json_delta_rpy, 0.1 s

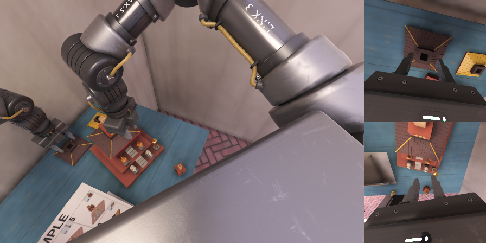R 425 5 234, 0 0 -100, 76 -65 0, 30. L 608 293 59, 0 0 -100, 60 -80 0, 58. Base. Camera 111 -32 717, 47 -24 -85, -46 -89 0

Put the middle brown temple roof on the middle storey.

{"right": {"position": {"x": -17.2, "y": -13.3, "z": -16.1}, "rotation": {"roll": 0.3, "pitch": -0.1, "yaw": 6.2}}}
